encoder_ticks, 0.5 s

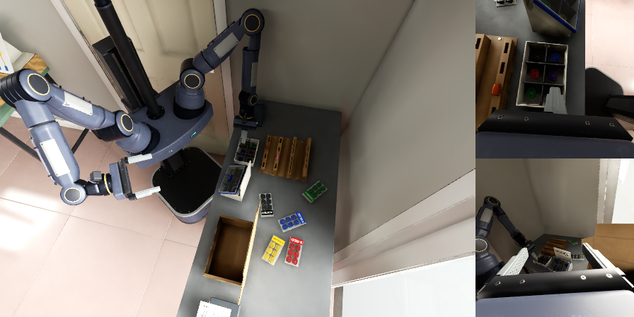R joints 38 4 3 117 62 83 56, 385 -220 393, 39 91 -16, 90 -41 -12, 110. L joints 50 39 18 131 46 3 36, 342 238 43, 26 -42 -87, -85 -53 0, 0. Torso joints 574. Base. Camera 869 -263 1131, -38 32 -87, 70 71 -4
2484,2098,2077,3381,2749,2994,2682,110,2622,2495,2253,3535,2575,2087,2454,0,574,0,0,2048

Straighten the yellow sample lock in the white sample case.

2484,2097,2077,3382,2749,2994,2682,110,2658,2541,2280,3523,2565,2053,2436,0,574,0,0,2048
